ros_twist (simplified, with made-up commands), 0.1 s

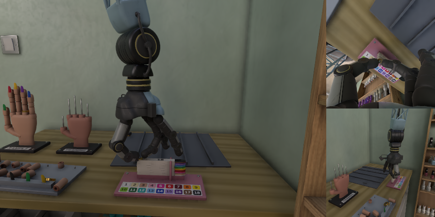R 350 -427 66, 0 -1 -100, 44 -90 1, 7, tips 0 -17 158, 30 106 170, 0 13 160, -30 105 171. Base. Camera -134 -397 284, 97 -18 -18, -18 -98 0

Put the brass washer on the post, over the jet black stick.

twist: {linear: {x: 0.000, y: 0.000, z: 0.000}, angular: {x: 0.00, y: 0.00, z: 0.00}}
gripper: {position: 0.017}
thumb: {thumb_x: 0.000, thumb_y: -0.021, thumb_z: 0.000}
index: {index_x: 0.000, index_y: 0.055, index_z: -0.034}
middle: {middle_x: 0.000, middle_y: 0.031, middle_z: 0.000}
ring: {ring_x: 0.000, ring_y: 0.060, ring_z: -0.036}
cmd_vel: {linear: {x: 0.000, y: 0.000}, angular: {z: 0.00}}
